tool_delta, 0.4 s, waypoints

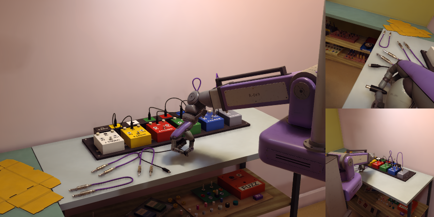R 69 760 1558, 21 91 -36, -95 9 -31, 0, tips 17 36 105, 19 56 103, 7 33 70, -8 28 64, -17 31 57. Base. Camera 797, -1 34 94, 100 2 0

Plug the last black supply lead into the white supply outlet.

R449455460503476517500t503518487i504486489m500500500r500500499l501500501
